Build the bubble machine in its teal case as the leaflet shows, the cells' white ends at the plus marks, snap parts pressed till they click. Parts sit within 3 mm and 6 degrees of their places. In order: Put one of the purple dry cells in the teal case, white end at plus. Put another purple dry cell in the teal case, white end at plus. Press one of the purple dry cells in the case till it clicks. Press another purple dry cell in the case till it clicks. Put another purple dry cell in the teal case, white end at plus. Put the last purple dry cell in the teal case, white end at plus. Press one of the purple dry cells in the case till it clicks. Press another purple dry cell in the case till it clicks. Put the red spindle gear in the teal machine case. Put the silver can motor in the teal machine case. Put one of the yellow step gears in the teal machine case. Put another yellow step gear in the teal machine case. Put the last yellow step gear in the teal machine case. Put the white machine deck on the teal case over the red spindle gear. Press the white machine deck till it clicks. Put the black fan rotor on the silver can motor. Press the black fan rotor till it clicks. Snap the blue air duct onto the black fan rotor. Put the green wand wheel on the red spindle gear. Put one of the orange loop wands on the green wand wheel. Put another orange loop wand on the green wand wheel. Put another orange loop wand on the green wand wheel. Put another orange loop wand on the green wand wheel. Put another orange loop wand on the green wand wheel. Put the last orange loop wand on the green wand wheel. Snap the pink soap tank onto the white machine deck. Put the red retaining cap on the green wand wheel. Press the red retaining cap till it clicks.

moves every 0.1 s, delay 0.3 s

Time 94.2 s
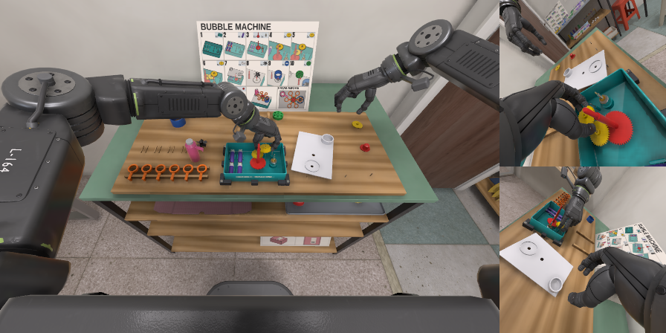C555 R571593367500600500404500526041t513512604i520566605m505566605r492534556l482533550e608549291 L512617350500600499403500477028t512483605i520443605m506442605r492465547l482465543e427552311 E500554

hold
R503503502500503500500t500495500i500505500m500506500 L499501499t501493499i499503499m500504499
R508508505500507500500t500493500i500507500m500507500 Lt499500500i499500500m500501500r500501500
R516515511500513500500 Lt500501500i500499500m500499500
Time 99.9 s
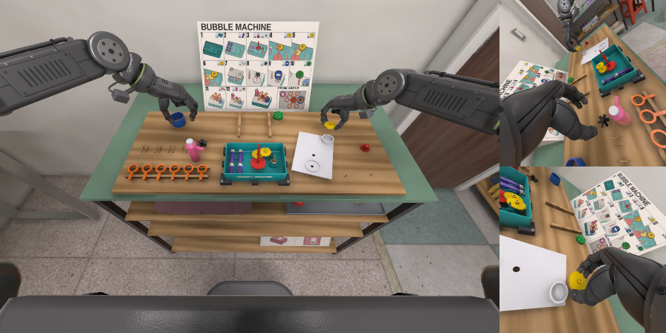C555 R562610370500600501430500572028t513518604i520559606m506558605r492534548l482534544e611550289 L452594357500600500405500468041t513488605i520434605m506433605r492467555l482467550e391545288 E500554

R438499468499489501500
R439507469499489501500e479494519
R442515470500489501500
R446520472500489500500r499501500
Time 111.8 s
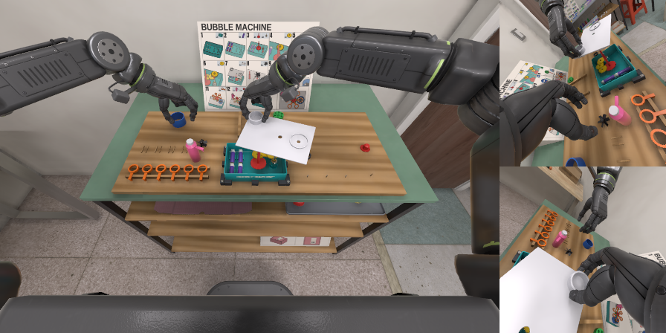C555 R500590354499600499405499532032t513517604i519560605m506561605r492535548l482535543e585541307 L452594357500600500405500468041t513488605i520434605m506433605r492467555l482467550e391545288 E500554

R476512494500484500500
R484509495500489501500
R491505497500494501500
hold
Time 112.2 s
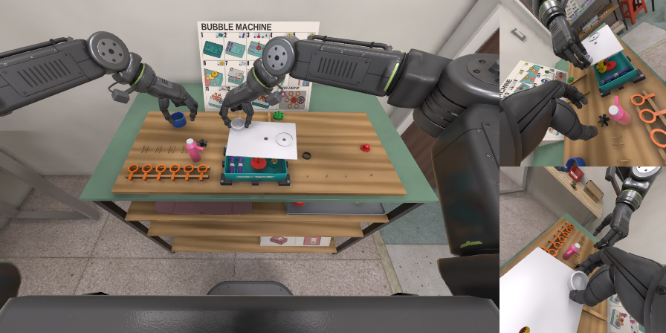C555 R489595351499600498400499508032t513517604i519560605m506561605r492535548l482535543e575547312 L452594357500600500405500468041t513488605i520434605m506433605r492467555l482467550e391545288 E500554

R500500499500499500500
hold
hold
hold
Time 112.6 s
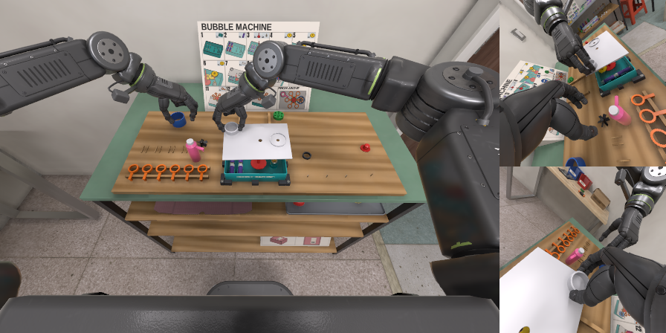C555 R487596351499600498400499502032t513517604i519560605m506561605r492535548l482535543e572549312 L452594357500600500405500468041t513488605i520434605m506433605r492467555l482467550e391545288 E500554

Rt501527492r500501499
hold
hold
hold
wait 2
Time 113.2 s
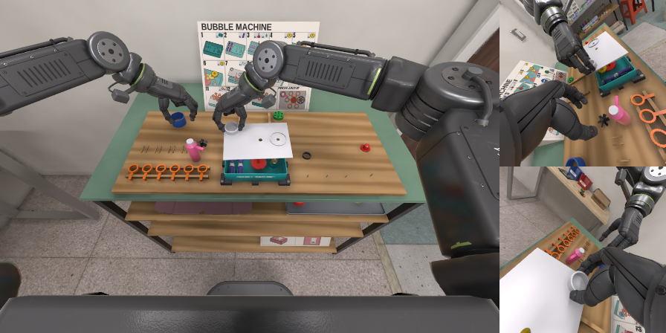C555 R487596351499600498400499502032t512516604i519560605m506561605r492536547l482535543e572549313 L452594357500600500405500468041t513488605i520434605m506433605r492467555l482467550e391545288 E500554

hold
R501501498496502499500
R501504498493504499500
R500507498492504500500
R500511499494504500500t503528491i499487497
R501515499496502500500
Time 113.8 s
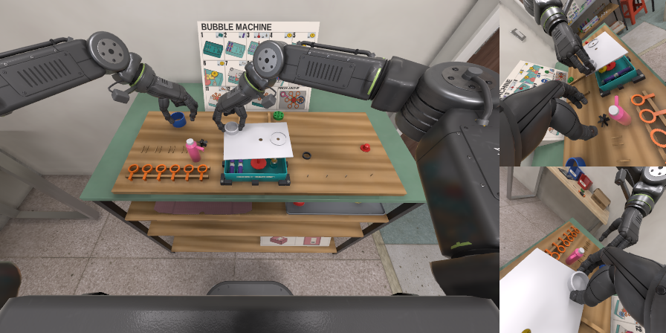C555 R487597351499600496400499503032t511516604i519560605m506561605r492536547l482535543e572549313 L452594357500600500405500468041t513488605i520434605m506433605r492467555l482467550e391545288 E500554

R501518499e497509501
R501514499e497506501
R501507499
hold
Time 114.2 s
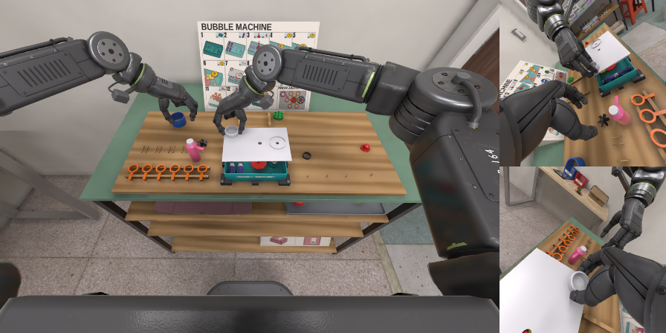C555 R487601350499599489400500507032t512516604i520560605m506561605r492536547l482535543e571552313 L452594357500600500405500468041t513488605i520434605m506433605r492467555l482467550e391545288 E500554

hold
hold
hold
Rt504528492
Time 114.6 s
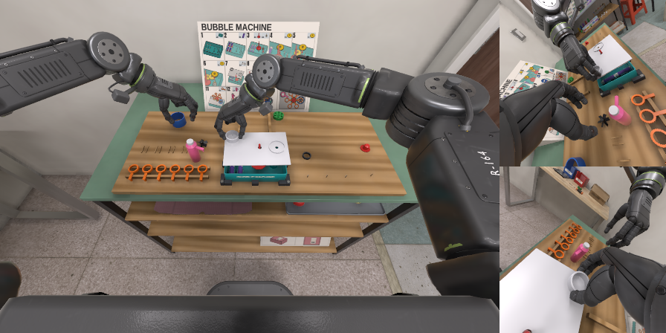C555 R487604350499599489400500507032t512516604i520560605m506561605r492536547l482535543e571553313 L452594357500600500405500468041t513488605i520434605m506433605r492467555l482467550e391546288 E500554

hold
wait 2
R501502499500501500500
R500505499
R500507498
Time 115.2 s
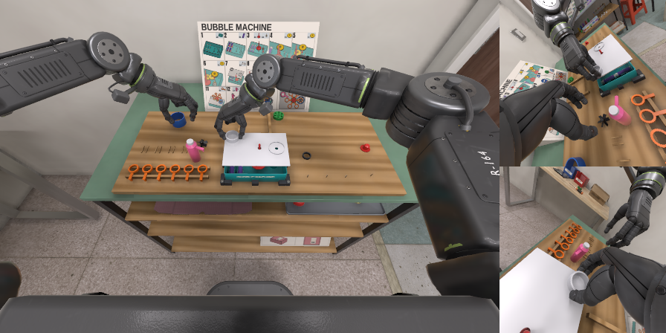C555 R487604350499599489400500507032t513516605i520560605m506561605r492536547l482535543e571553313 L452594357500600500405500468041t513488605i520434605m506433605r492467555l482467550e391546288 E500554

R500507498
R501505498
R501503499
hold
